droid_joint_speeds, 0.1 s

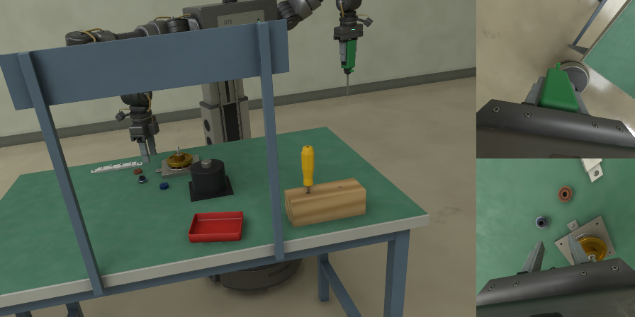R joints 106 79 -119 110 -76 -1 71, 381 -535 83, 0 1 -100, -76 65 1, 47. L joints 134 48 -122 134 -72 22 -9, 396 317 254, 0 0 -100, 0 -100 0, 42. Torso joints 776. Base. Camera 1594 -835 575, -81 42 -41, 49 86 -10

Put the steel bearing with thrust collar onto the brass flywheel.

[0.58, -0.01, -0.88, -0.33, 0.36, 0.10, 0.95, 0.58, 0.09, 0.01, 0.02, -0.01, -0.04, 0.10, -0.03, 0.73, -0.034, 0.000, 0.000, 0.00]
